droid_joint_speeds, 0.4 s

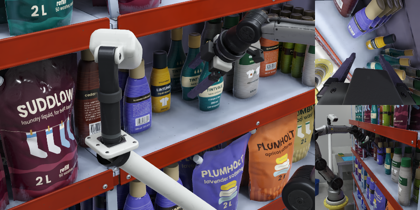R joints -20 -32 13 113 -15 45 -31, 316 69 138, 69 6 -72, 63 -55 56, 74. Camera -562 843 646, 71 -54 -44, -60 -80 0

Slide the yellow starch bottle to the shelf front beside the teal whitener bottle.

[0.33, -0.10, 0.11, 0.11, 0.51, -0.66, 0.41, 0.12]
